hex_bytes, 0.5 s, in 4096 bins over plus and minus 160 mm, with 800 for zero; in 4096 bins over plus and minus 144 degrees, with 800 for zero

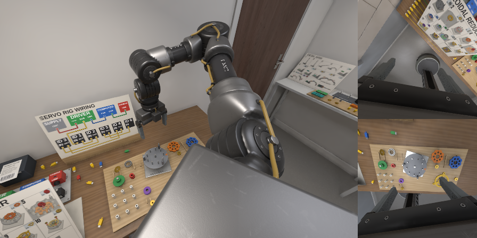R -110 457 443, 0 100 0, 72 0 70, 110. L -588 309 -159, 0 100 0, 50 0 87, 110. Base. Head -60 42. Camera 754, 0 67 74, 100 0 0

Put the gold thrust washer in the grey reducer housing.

94D6119197CE7E772F5AC800800800800800800000800800800800800
